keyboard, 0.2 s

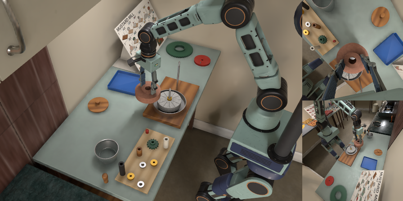R -12 883 953, -1 100 0, -68 -1 73, 59. Base. Camera 1070, 0 72 70, 100 0 0

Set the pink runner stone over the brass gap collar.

> d27 r16 x10
